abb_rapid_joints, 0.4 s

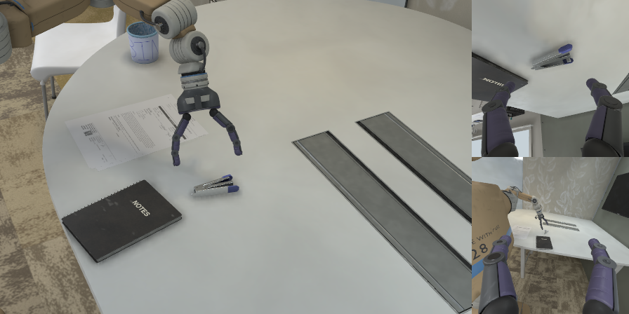R joints 45 37 5 130 -72 32 173, 289 -109 381, -3 100 -7, 99 4 14, 126, tips 0 -74 146, 0 74 147. L joints 75 116 -87 94 -50 20 -37, 245 657 90, 52 -8 -85, 35 93 13, 121, tips 0 69 146, 0 -68 147. Torso joints 725. Camera 1267 171 984, -69 38 -62, 47 88 2
T_ROB_R: MoveAbsJ [45.3,36.8,5.3,129.8,-72.4,32.3,172.5], vmax, fine, tool0;
T_ROB_R: g_MoveTo 126.1;
T_ROB_R: Set_thumb [0.0,-74.4,146.1];
T_ROB_R: Set_index [0.0,73.6,146.7];
T_ROB_L: MoveAbsJ [75.3,116.2,-86.8,93.9,-50.3,20.3,-37.2], vmax, fine, tool0;
T_ROB_L: g_MoveTo 120.9;
T_ROB_L: Set_thumb [0.0,69.1,146.0];
T_ROB_L: Set_index [0.0,-68.3,146.9];
Set_torso [725.0];

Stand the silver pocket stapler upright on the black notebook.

T_ROB_R: MoveAbsJ [45.3,36.9,5.3,129.8,-72.4,32.3,172.5], vmax, fine, tool0;
T_ROB_L: MoveAbsJ [78.1,113.6,-93.4,89.1,-47.0,20.9,-26.0], vmax, fine, tool0;
T_ROB_L: g_MoveTo 121.0;
T_ROB_L: Set_index [0.0,-68.7,146.8];
